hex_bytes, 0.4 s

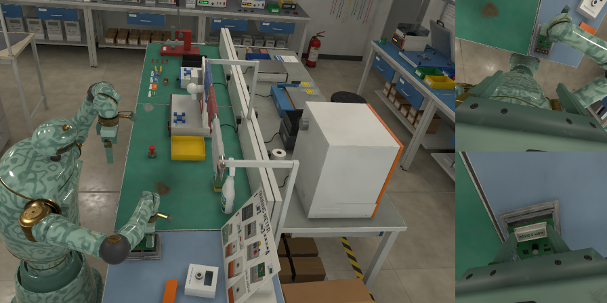R -207 1253 1085, 0 100 1, 10 1 -99, 59. L -345 853 1141, 0 100 0, 12 0 -99, 110. Base. Camera 2107, 6 58 81, 100 -9 0

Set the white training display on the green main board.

7FF8008408008008008E0800800800800800800000800800800
